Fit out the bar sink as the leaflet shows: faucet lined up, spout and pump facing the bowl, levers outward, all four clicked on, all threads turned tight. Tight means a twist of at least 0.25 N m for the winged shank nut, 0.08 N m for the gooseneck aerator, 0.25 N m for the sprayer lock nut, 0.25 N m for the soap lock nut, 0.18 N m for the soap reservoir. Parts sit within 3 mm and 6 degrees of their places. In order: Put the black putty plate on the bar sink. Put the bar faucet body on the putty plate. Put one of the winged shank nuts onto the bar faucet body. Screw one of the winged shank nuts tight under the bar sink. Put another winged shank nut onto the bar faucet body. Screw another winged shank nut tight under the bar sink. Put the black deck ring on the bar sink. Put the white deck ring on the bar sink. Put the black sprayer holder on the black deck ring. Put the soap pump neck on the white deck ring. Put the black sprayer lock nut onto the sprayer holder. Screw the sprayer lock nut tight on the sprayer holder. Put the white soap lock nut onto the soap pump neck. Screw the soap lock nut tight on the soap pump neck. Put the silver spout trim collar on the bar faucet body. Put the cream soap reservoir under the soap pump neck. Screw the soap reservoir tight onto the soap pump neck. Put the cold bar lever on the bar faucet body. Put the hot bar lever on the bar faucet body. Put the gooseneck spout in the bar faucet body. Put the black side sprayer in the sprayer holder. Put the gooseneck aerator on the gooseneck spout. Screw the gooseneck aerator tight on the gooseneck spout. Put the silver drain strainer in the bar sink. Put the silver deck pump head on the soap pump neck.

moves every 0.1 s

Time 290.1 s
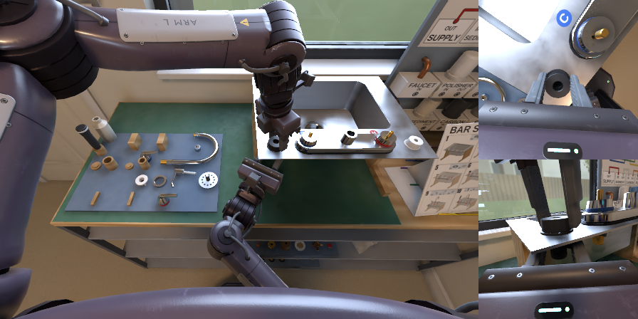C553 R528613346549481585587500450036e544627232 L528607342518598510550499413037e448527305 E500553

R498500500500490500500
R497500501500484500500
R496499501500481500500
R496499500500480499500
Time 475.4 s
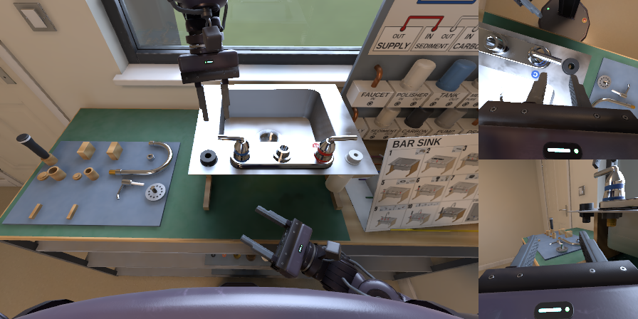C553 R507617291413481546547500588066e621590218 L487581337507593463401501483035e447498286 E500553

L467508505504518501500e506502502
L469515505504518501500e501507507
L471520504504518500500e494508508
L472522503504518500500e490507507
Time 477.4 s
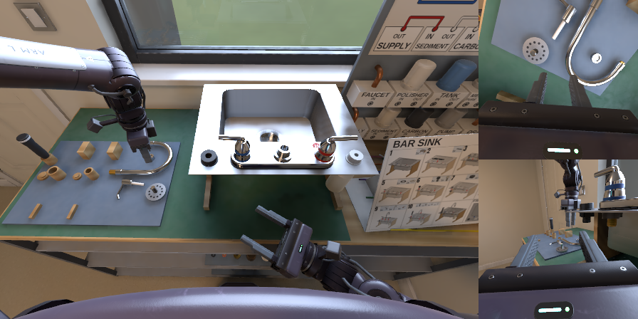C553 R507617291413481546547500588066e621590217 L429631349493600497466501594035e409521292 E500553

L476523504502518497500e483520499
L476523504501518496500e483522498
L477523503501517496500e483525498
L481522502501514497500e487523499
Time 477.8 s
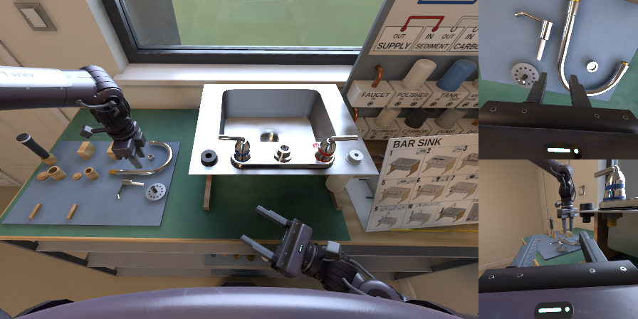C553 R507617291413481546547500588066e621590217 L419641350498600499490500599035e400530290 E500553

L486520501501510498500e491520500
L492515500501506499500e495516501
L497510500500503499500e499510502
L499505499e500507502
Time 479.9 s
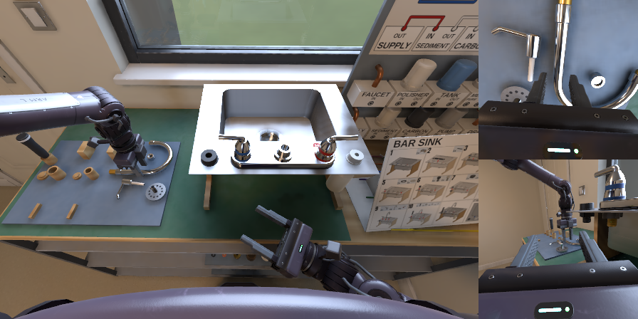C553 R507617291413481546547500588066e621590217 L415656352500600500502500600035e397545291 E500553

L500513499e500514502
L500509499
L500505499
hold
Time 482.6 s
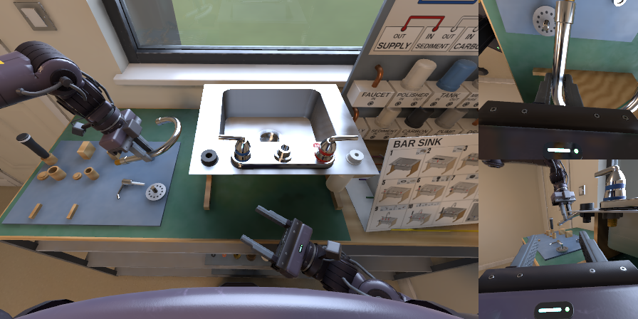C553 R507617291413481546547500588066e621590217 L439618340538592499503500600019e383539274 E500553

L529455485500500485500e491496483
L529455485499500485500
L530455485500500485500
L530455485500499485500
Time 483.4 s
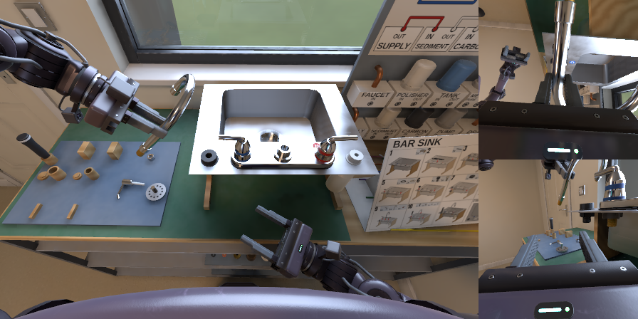C553 R507617291413481546547500588066e621590218 L464579328574567499502499600019e376541260 E500553

L529456485500500485500
L531459486500500485500
L535466489500500486500e499503498
L540475492500500485500e502502503
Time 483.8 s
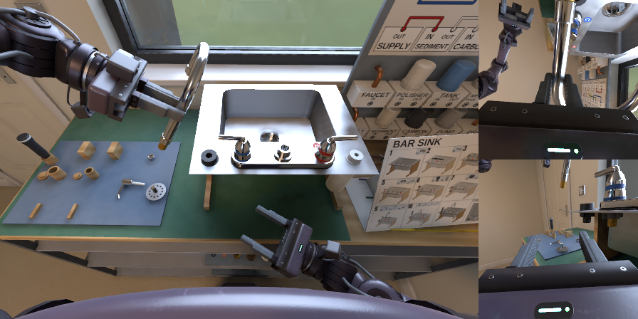C553 R507617292413481546547500588066e621590218 L479563323587550499502500600019e375543258 E500553

L546484495500500485500e504503511
L550491498500500485500e506504519
L552495499501500485500e510504525
L552496500500499485500
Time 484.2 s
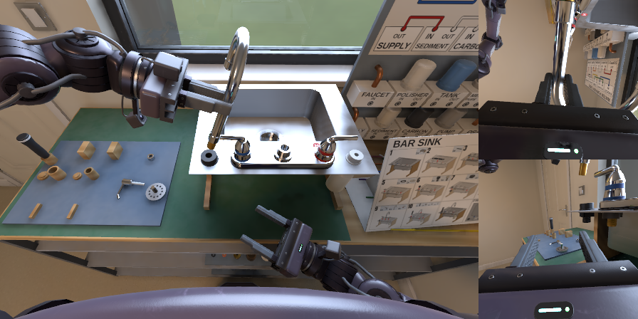C553 R507617292413481546547500588066e621590218 L501559322595530498502500600019e377544265 E500553

L552496501500499485500
L550497504501499485500
L546498509501499486500
L541500513500499488500
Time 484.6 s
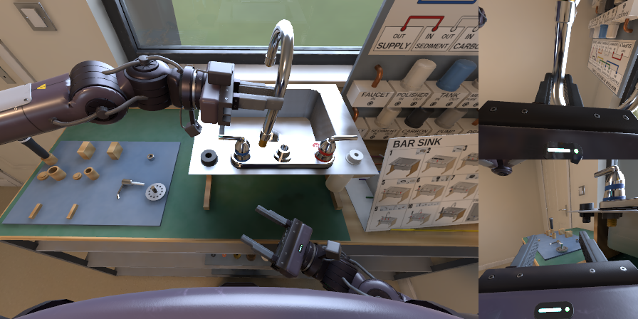C553 R507617291413481546547500588066e621590218 L522557325600509498502500600019e386548281 E500553

L532504514500499490500
L521508512501499493500
L511509507501499496500e511507512
L503508501
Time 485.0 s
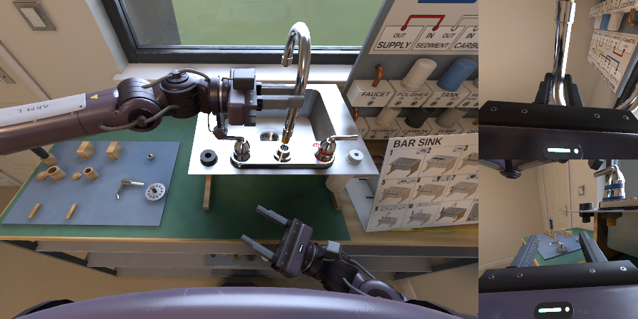C553 R507617291413481546547500588066e621589217 L530560329600500499501500600019e394553289 E500553

L500504499
hold
hold
hold
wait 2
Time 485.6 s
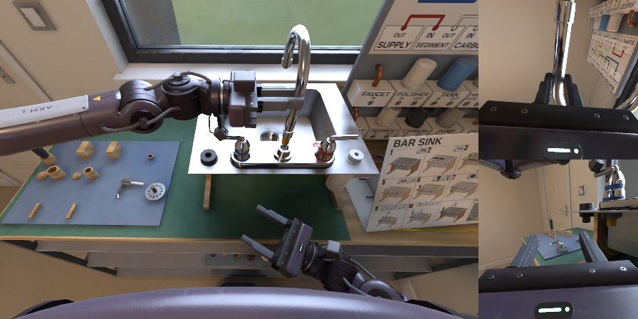C553 R507617291413481546547500588066e621589217 L530561329600500499501500600019e394553290 E500553

L499499499501500499500
hold
hold
L499499498
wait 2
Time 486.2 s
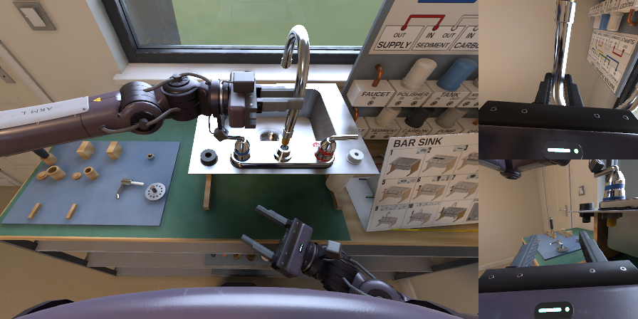C553 R507617291413481546547500588066e621589218 L530561329600499499501499600019e394554290 E500553

L500502499
L500506498500500500500
L500509498
L500509498
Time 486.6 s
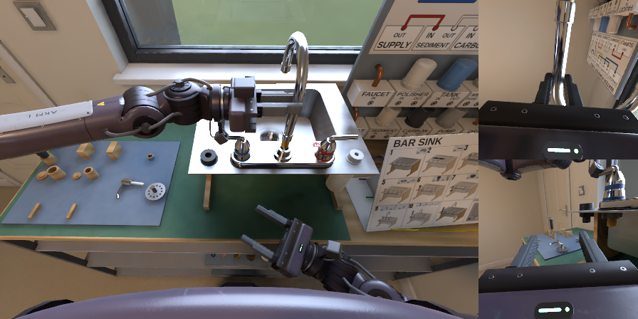C553 R507617291413481546547500588066e621589218 L531565329600499499501500600019e394555290 E500553

L500507498
L499505499
hold
L499500499500500500500
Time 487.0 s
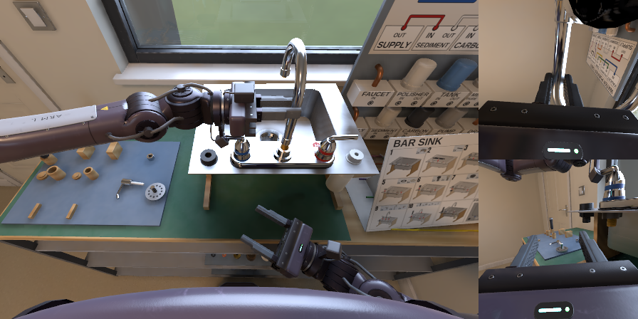C553 R507617291413481546547500588066e621589217 L531567329600499499501500600019e395556290 E500553

hold
hold
L499502498
L499505498
L499509498
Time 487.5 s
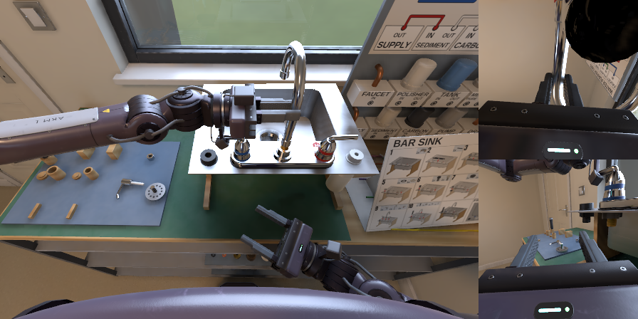C553 R507617291413481546547500588066e621589217 L531569329600499500500500600019e395557290 E500553

L499510498
L499510499
L499509499
L499510499
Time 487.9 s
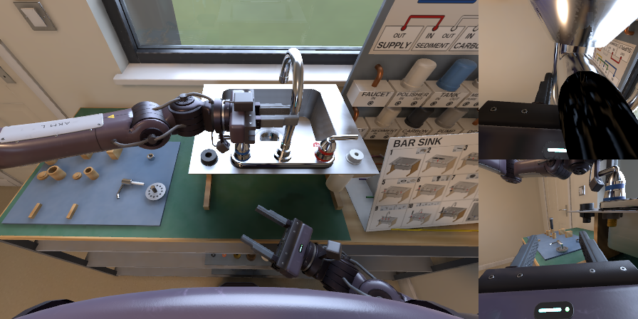C553 R507617291413481546547500588066e621589218 L531571329600498499501499600019e395559291 E500553

L500512499
hold
hold
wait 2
L500507498
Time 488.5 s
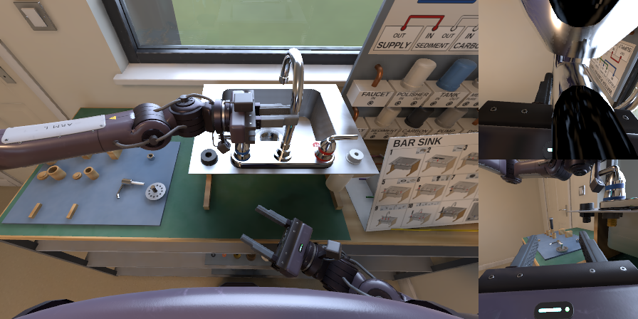C553 R507617292413481546547500588066e621590218 L531571330600497500500499600019e396559291 E500553

L500503498
L500499498
L499495497
hold
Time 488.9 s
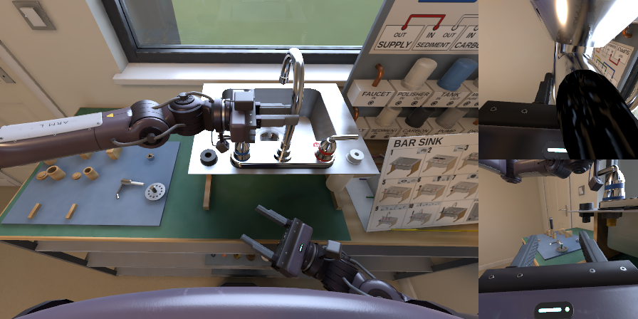C553 R507617291413481546547500588066e621589217 L531571329600499500500501600019e395558290 E500553

hold
L499503497
L499511497501500499513
L499513497
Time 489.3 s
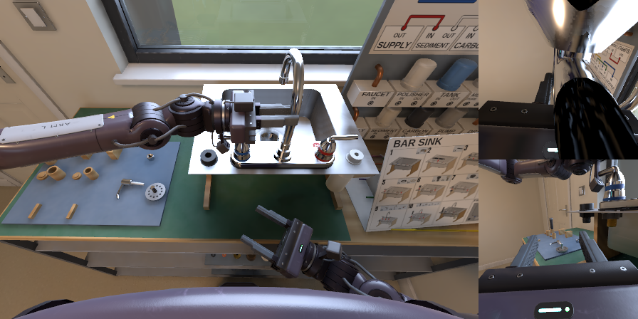C553 R507617291413481546547500588066e621589218 L531572330600497500500500600019e395559290 E500553

hold
hold
L498501500
L492501499e496494497
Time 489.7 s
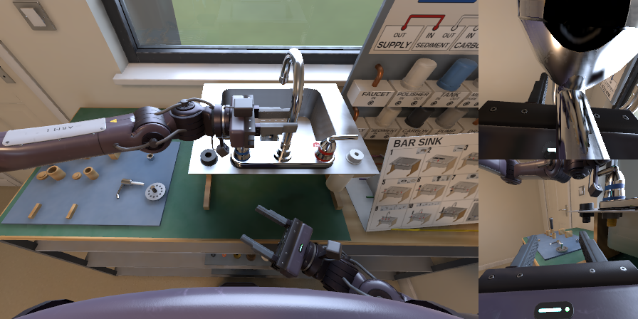C553 R507617291413481546547500588066e621590217 L530575329600499500500500600032e395560290 E500553

L484501499e490493492
L475500499e484498485
L470501499e482498482
L472501499e484498483
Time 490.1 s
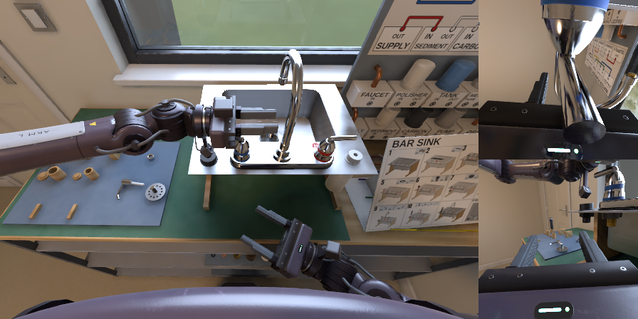C553 R507617291413480546547500588066e621590218 L519575329600499500500499600032e389558285 E500553

L478502500
L488502500
hold
L498502499
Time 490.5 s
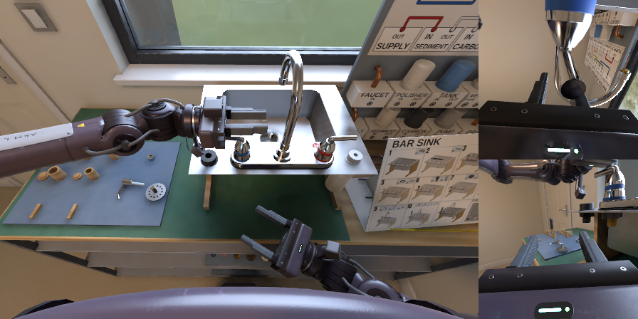C553 R507617292413481546547500588066e621590218 L516575329600499500500499600032e386558281 E500553

hold
L497502500499499500522
L490504502499497502500
L480506504499495504500
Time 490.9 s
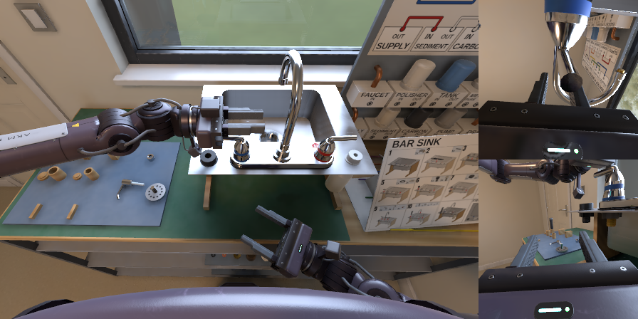C553 R507617292413480546547500588066e621590218 L513576330600502503497500600032e385557280 E500553

L469510508499492506500
L459513512499489509500
L454511512499487510500
L453512512498487511500
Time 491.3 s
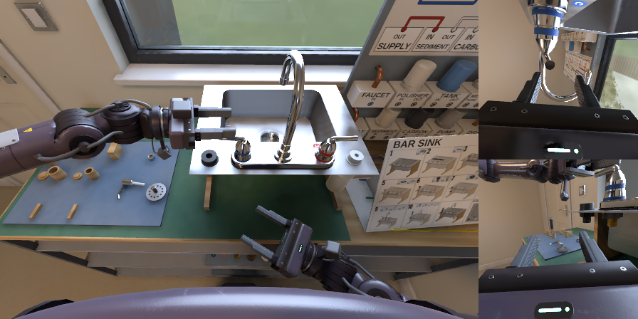C553 R508617291413481546547500588066e621590218 L496582335597516520480501598054e378555267 E500553

L453513513497487512500
L453513514496486512500
L452513513496486512500
L452513513496486512500
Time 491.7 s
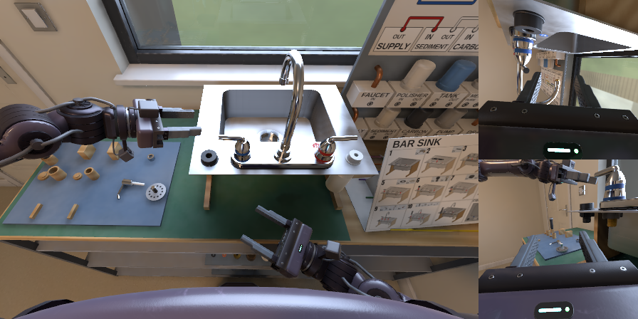C553 R507617292413481546547500588066e621590218 L474588342586535538459501591054e373553252 E500553

L452513513495486511500
L451512513494487511500
L451513512493487511500
L451512512493486510500
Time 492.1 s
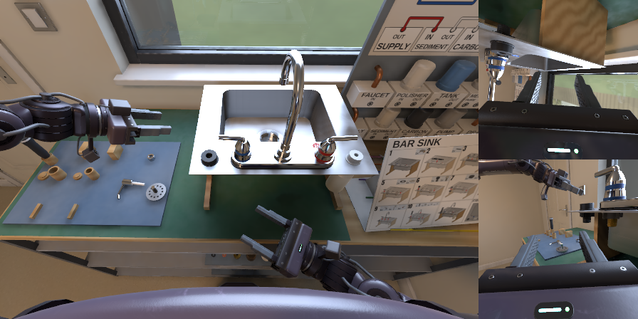C553 R507617292413481546547500588066e621590218 L452594347569552550441501581054e371553244 E500553

L451512512493486510500
L451512511492486510500
L451513511491486509500
L451512511491486508500
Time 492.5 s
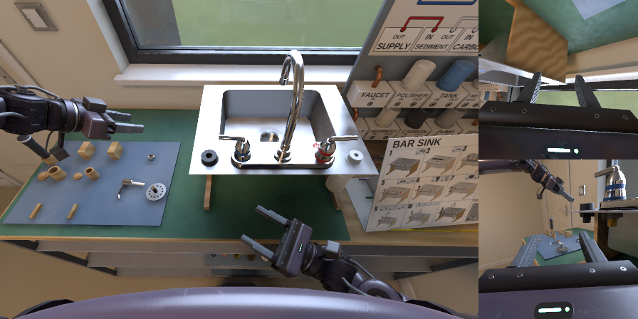C553 R507617292413481546547500588066e621590218 L429600353550567556425501566054e371553242 E500553

L451512510491486508500
L451512510490486508500
L451512509489486507500
L452511509489486507500e504493517
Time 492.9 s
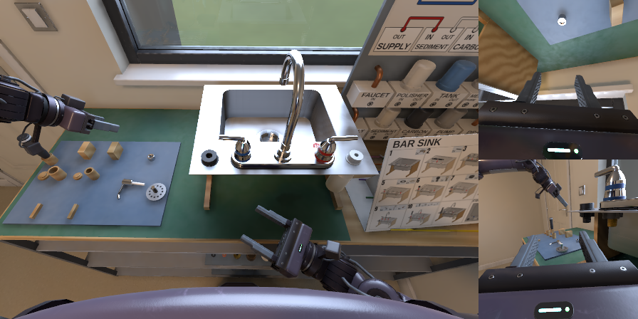C553 R508618292413481546547500588066e621590218 L407605357530580552412502548054e372552247 E500553

L451511509490486506500e505491519
L451511509489486506500
L452512508488486505500
L452511508489486504500
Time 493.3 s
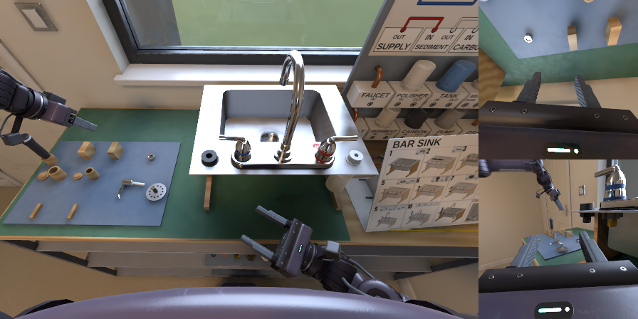C553 R508618292413481546547500588066e621590218 L385611362514590542404502528054e374549257 E500553

L452511508488486504500
L453511507488487503500
L457510507489488503500
L462509506490488502500e530489546
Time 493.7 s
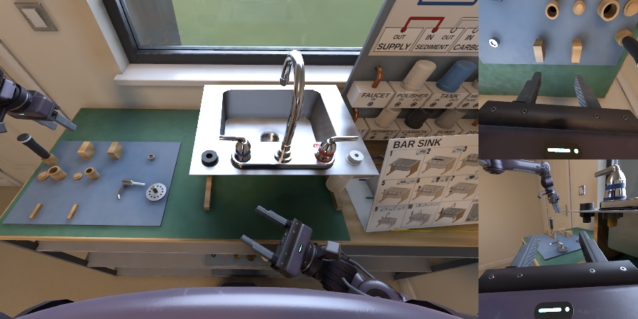C553 R508618291413481546547500588066e622590217 L364616365504596527400502509054e382546273 E500553

L470506505492491502500
L478501504495494503500
L490501501498496502500
L497499499
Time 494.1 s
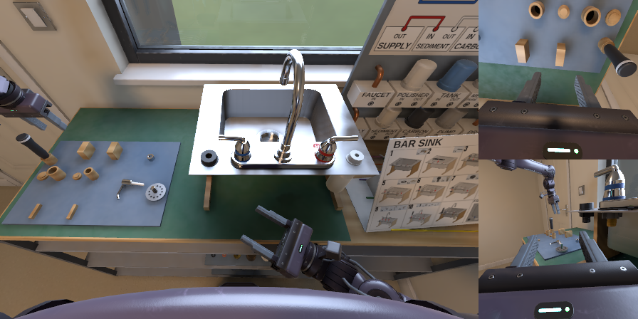C553 R507617291413481546547500588066e621590217 L356617366500598521400500500054e392544287 E500553

L500499498500500500500
hold
hold
L502499499
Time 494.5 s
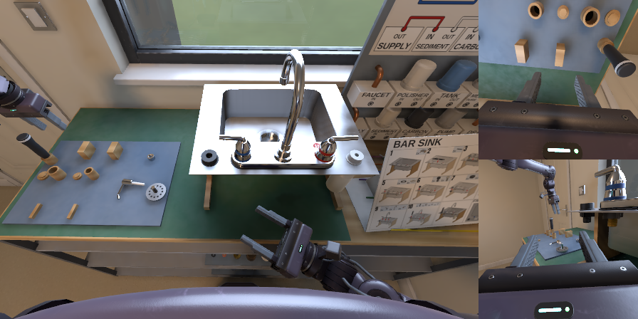C553 R508617291413481546547500588066e622590217 L356617366500598521400500500054e394545288 E500553

hold
B500503500
B500513500
B501526500
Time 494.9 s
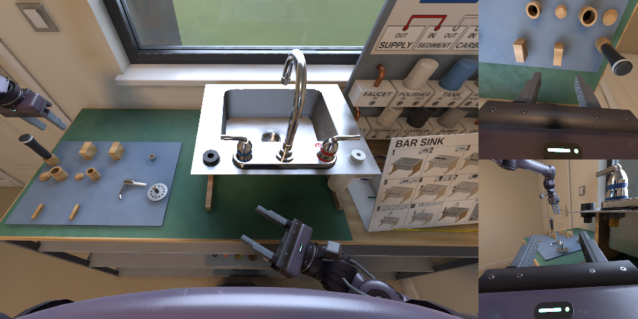C553 R507617291413480546547500588066e621590218 L355616367500598521400500500054e393545288 E500553

B501538499
B501546499
B501548500
B502545500
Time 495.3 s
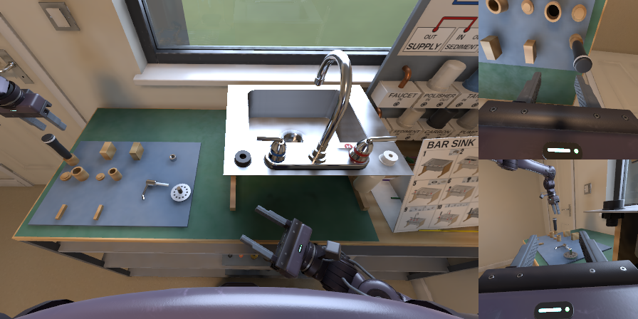C553 R508617291413481546547500588066e625590217 L356618366501598521400501500054e398545288 E500553

B501537500
B500524499
B500510500
hold
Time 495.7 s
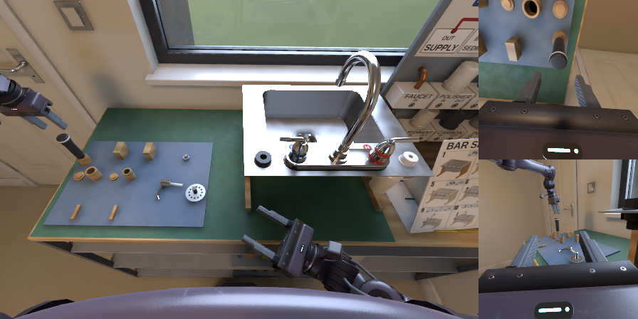C553 R509617291413481546547500588066e624589217 L357617367501598521400501500054e395544288 E500553

hold
hold
hold
hold
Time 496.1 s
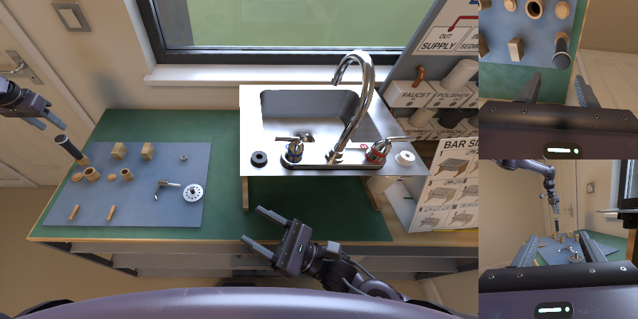C553 R507617291413481546547500588066e621590217 L355617366500598521400500500054e394545288 E500553

hold
hold
hold
hold
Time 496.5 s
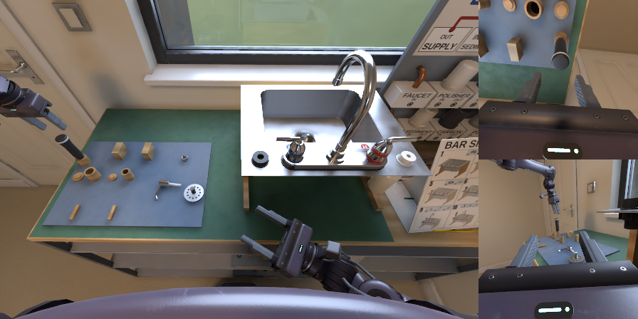C553 R508617291413481546547500588066e622590217 L356617367500598521400500500054e394545288 E500553

L501506496
L500513494
L500509495
hold
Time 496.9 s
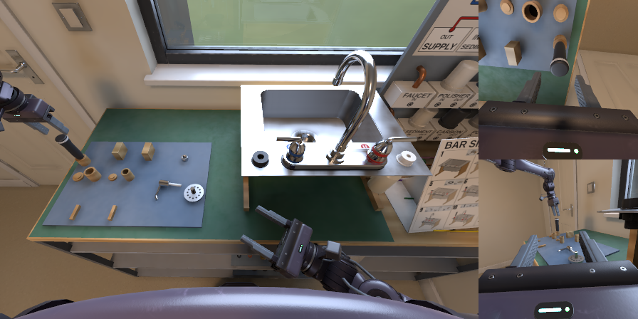C553 R508617291413481546547500588066e622590217 L356621366500598521400500500054e392546286 E500553

L502499498
hold
hold
hold
hold
